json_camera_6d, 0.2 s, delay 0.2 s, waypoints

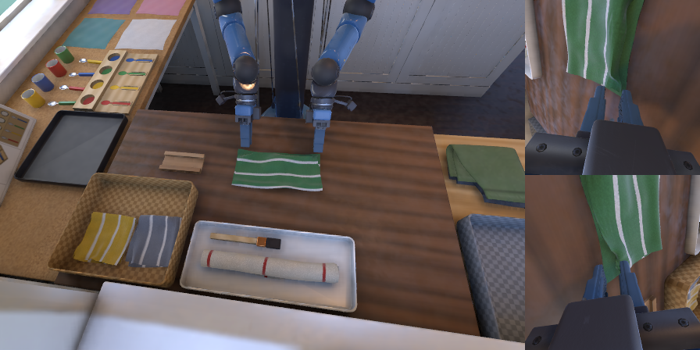R -53 -109 849, -2 93 38, -15 37 -92, 21. L 178 -89 821, -1 93 37, 15 -36 92, 21. Base. Camera 1540, -6 -49 -87
{"right": {"position": [-0.053, -0.109, 0.849], "rotation": [0.988, 0.074, -0.134, -0.152, 0.370, -0.916], "gripper": 0.021}, "left": {"position": [0.178, -0.089, 0.821], "rotation": [-0.988, -0.070, 0.137, 0.153, -0.363, 0.919], "gripper": 0.021}, "base": [0.000, 0.000, 0.000]}

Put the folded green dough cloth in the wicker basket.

{"right": {"position": [-0.053, -0.129, 0.841], "rotation": [0.988, 0.074, -0.136, -0.155, 0.442, -0.883], "gripper": 0.025}, "left": {"position": [0.178, -0.109, 0.813], "rotation": [-0.988, -0.072, 0.134, 0.151, -0.400, 0.904], "gripper": 0.025}, "base": [-0.001, 0.000, -0.001]}
